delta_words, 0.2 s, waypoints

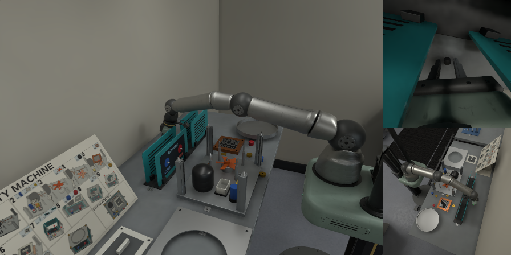R -164 651 1124, -22 97 4, -16 1 -99, 32. Base. Camera 671, -2 44 90, 100 5 0

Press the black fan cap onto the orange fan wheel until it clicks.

R down 2
